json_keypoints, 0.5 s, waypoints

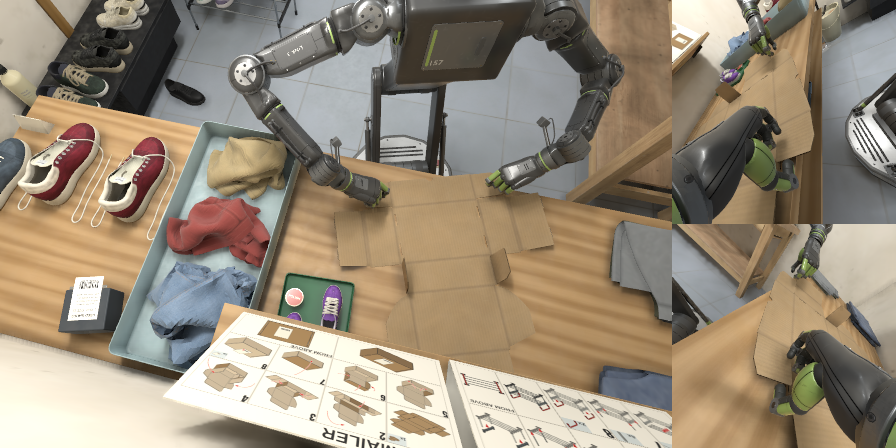R 336 -220 24, 2 11 -99, 14 98 12, 27, tips 16 18 107, 16 76 107, 6 44 74, -10 41 66, -21 39 60. L 318 181 28, 1 -10 -100, -22 97 -10, 27, tips 16 -18 106, 16 -77 107, 6 -43 75, -10 -40 66, -22 -39 60. Base. Camera 802 -332 1078, -34 1 -94, 6 100 -1
{"right": {"points": [333.0, -233.5, 142.9, 332.6, -243.3, 21.0, 339.1, -196.6, 26.4], "thumb": [15.8, 17.6, 106.6], "index": [16.3, 76.3, 107.0], "middle": [6.1, 43.6, 74.3], "ring": [-10.0, 40.6, 66.0], "little": [-21.4, 39.1, 59.9]}, "left": {"points": [316.4, 192.6, 147.7, 312.7, 203.9, 26.0, 322.9, 158.0, 30.6], "thumb": [15.9, -17.6, 106.5], "index": [16.3, -76.6, 107.0], "middle": [6.0, -43.3, 74.6], "ring": [-9.7, -40.5, 65.7], "little": [-21.5, -39.4, 59.8]}, "base": [0.0, 0.0, 0.000]}

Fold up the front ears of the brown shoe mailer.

{"right": {"points": [332.2, -230.4, 126.3, 331.8, -240.2, 4.4, 338.2, -194.0, 9.7], "thumb": [16.2, 17.6, 106.3], "index": [16.3, 76.4, 107.1], "middle": [6.1, 43.5, 74.5], "little": [-21.1, 39.4, 59.8]}, "left": {"points": [316.0, 190.7, 131.7, 312.6, 202.2, 10.0, 322.8, 156.4, 14.5], "thumb": [16.0, -18.0, 106.0], "index": [16.2, -76.2, 107.3], "middle": [6.0, -43.2, 74.6], "ring": [-9.8, -40.2, 65.8], "little": [-21.4, -38.8, 60.1]}, "base": [0.2, -0.1, -0.001]}
